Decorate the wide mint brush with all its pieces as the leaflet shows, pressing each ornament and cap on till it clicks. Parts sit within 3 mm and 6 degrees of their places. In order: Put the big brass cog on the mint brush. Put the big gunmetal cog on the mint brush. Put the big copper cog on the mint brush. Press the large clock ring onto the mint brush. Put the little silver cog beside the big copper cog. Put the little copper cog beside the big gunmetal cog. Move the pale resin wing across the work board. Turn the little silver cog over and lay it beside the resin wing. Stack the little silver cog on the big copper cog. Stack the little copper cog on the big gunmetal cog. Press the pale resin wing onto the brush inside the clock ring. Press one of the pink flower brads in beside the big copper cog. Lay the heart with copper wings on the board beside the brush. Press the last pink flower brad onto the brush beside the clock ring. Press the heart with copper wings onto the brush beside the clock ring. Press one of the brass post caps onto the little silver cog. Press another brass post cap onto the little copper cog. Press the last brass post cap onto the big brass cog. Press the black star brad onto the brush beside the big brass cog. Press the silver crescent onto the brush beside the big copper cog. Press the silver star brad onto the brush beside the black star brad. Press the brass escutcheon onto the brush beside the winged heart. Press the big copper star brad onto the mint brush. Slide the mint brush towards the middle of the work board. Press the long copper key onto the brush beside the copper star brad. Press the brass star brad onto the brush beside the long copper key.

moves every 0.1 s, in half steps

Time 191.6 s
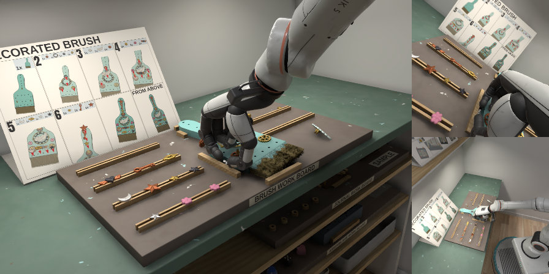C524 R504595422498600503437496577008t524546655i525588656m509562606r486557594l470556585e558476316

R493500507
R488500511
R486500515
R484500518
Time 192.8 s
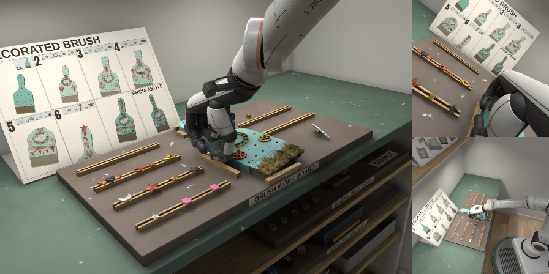C524 R496595432498600502439497579008t524546654i525588656m509562606r486557594l470556585e554478325

R503498498
R503500498502502499500t500500501i499500500
hold
R501500497
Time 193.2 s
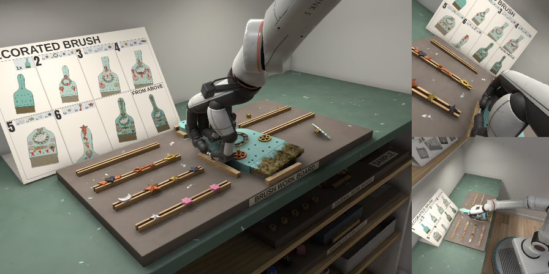C524 R496595432498600503441496581008t524546655i525588656m509562606r486557594l470556585e554478325

hold
hold
R502502499498500501500
R502502499497502499500t500502500i500497500
Rt500504500i501495500
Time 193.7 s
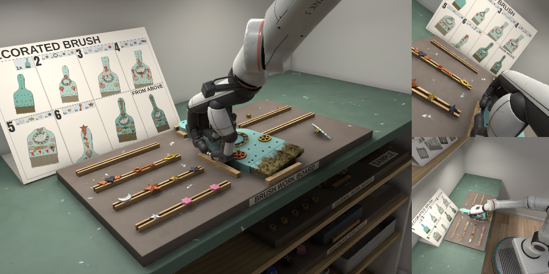C524 R496596432498600502441497581007t524547655i525587656m509562606r486557594l470556585e554478325

Rt500504500
Rt500504500i501495500
Rt500499499i500499499
Rt500502498i500497498m500500497r500500498l500500498
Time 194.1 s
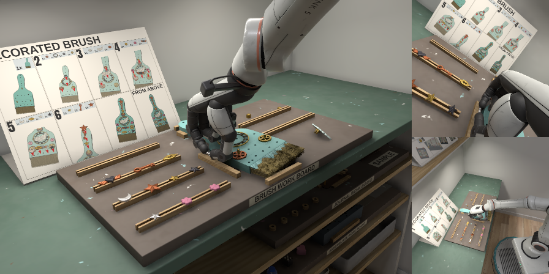C524 R496595432498600502442497581003t524549655i526585657m509562605r486557594l470556585e554478325

Rm500499495r500500496l501500496
Ri500497499r500500496
Rt501503499m500500495r500500496l501501496
Rm500500495r500500496l500501496
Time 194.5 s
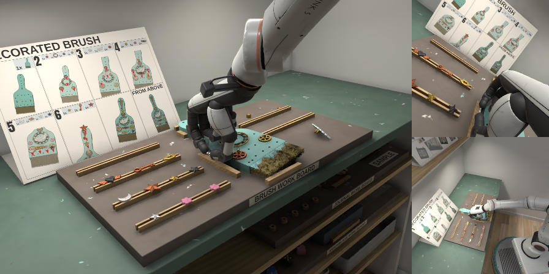C524 R496596432498600502441497581003t524548654i525585656m509561600r486557589l471556581e554478325

Rr500500496
Rm500500496r500501496l500501497
Rm500500496r499501496l500501497
hold
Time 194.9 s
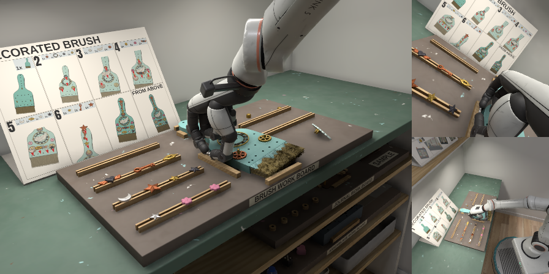C524 R496596432498600502441497581004t525548654i525585656m509562594r486558584l470558576e554478325

R499498498m500501497r499502498l500501498
R499496498
R498492497
R498488497m500501500r500501499
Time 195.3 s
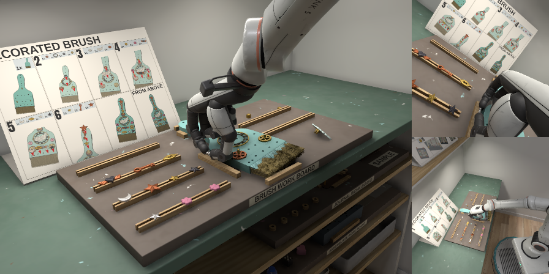C524 R496595431498600502442497581004t525548654i525585656m509563591r486559582l469559574e554478325

R497484495t500502499i500498499m500500502r500500501l501499501
R494482495m500500503r500500502l501499502
R493478493m500499504r500499503
R493478493l500499502
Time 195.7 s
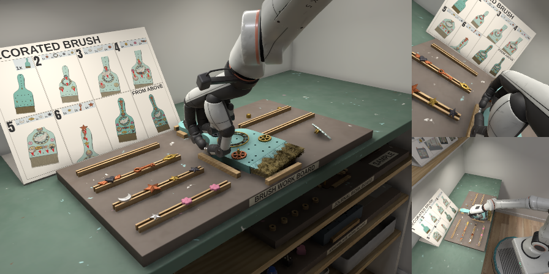C524 R495592430498600502442497581004t525548654i525585656m509562594r486559584l470558576e555478322

R497484495
hold
hold
hold
R499484498
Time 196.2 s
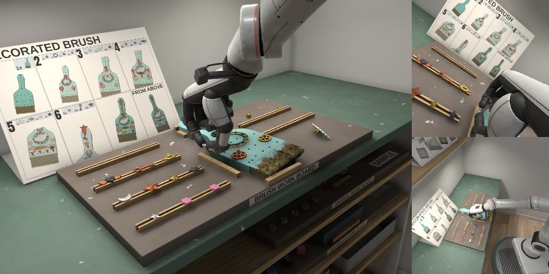C524 R494590430498600502441497581004t525548654i525585656m509562596r486558585l469557577e555477321

R503468501498500501500
R520462508494500509500
R543466517488502515500
R571472529486502519500
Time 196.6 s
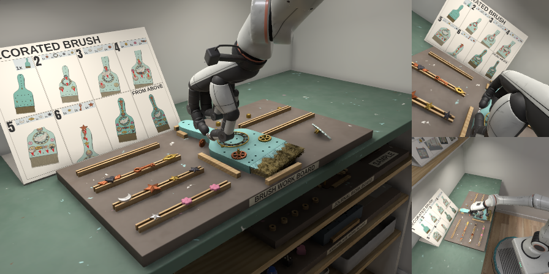C524 R498583431492600498442497582003t525549654i525585656m509562596r486558585l469557577e557477320

R591480537487504521500t500501500m500500501r500500501
R601488542486504522500
R601496542485504520500t500502499i501497499m500501500r500501500
R601500542486504519500t500502499m500501498r500501498l501501499
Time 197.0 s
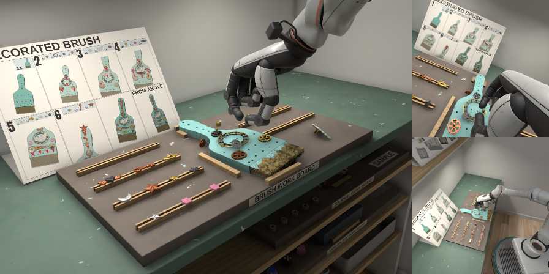C524 R518580439477597489445496583002t525550654i526583655m509562596r486559586l469557577e561479328

R596502538488502518500t500501501i500499501m500500509r500499508l501499507
R563502525491502511500t500503501i500497501m500499510r500498509
Rt500503501i500497501
Rt500504500i500495500
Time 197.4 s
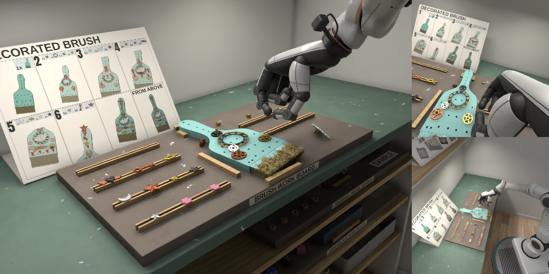C524 R531580445468593483446497584000t525553654i526580657m509561605r486557594l470556584e565481337

Rt500504500i501495500
R499498498502500499500t500504500i501495500
hold
Rt500504500i500497500
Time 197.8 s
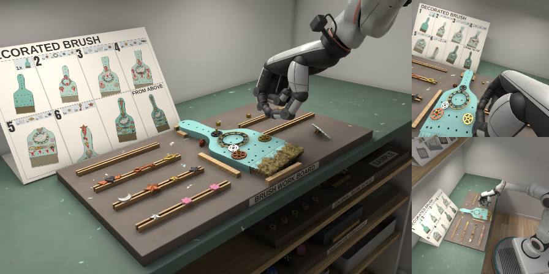C524 R531580445468593484446496584000t525557655i527576657m509561605r486557594l470556584e564481336

R498498497500496500500t500499500i499500500
R492494496502484496500t500495500i499505500
R485492496504472495500t500489499i499511499
R474494491505466494500t500488500i499513500
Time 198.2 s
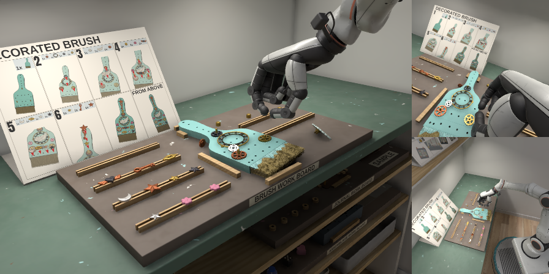C524 R529579444474595481434496575001t525550655i526583657m509562605r486557594l470556584e564482338

R468498485503466493500i499509500
R463500481503468493500
R462502483504468495500t500499500
R462504483504468495500
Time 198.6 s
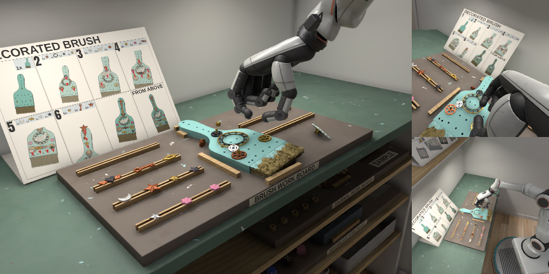C524 R521580440483596479418498557011t524544655i525589657m509562605r486557594l470556584e562483342

R460506481504466495500
R463508481503468493500
R463512481503468493500
R463514481504468495500
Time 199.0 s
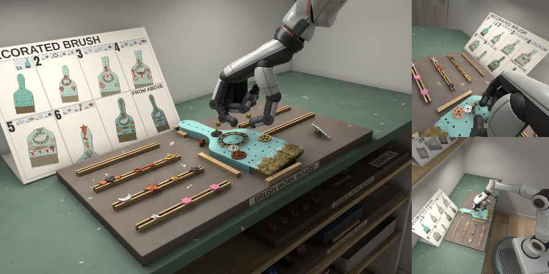C524 R513582437494598479406501535010t524544655i525589657m509562605r486557594l470556584e559485346

R467516484504468495500
R474518486504466495500
R482516491504470495500
R491514494502478496500
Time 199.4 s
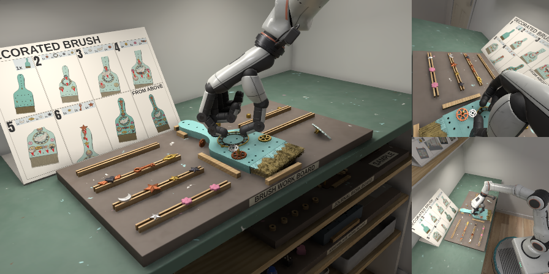C524 R509586435503598482401505512010t524544655i525589657m509562605r486557594l470556584e555488351

R495508496501486497500
hold
R502500499500498500500
hold
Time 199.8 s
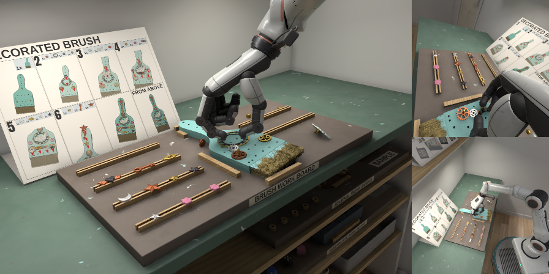C524 R509587434504598482400506507010t524544655i525589657m509562605r486557594l470556584e554489352

hold
R498506494
R499514491
R499516491
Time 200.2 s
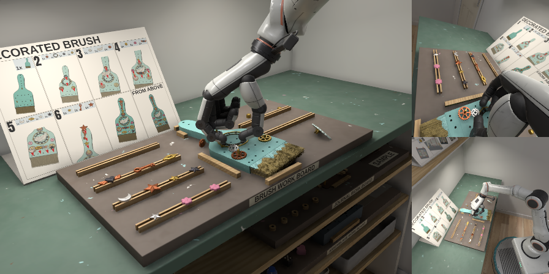C524 R508589434504598482400506507010t524544655i525589657m509562605r486557594l470556584e554489352

R500516490
R500514493
R499510496
R499504498
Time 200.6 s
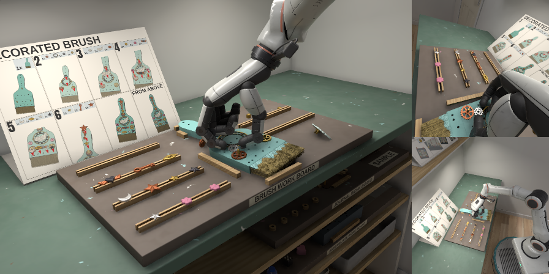C524 R508592433504598482400506507010t524544655i525589657m509562605r486557594l470556584e554489353

R501502497
hold
Rt500504500i500497500
Rt500506500i500495500
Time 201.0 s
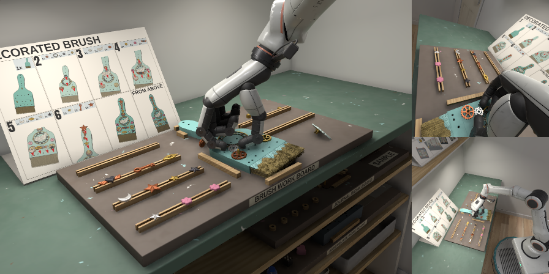C524 R508593433504598482400506507008t525546655i525588657m509562605r486557594l470556584e554489353

Ri500495500
Ri501494500
Rt500498499i500498499
Rt500501498i501496497m500500498r500500498l500500499
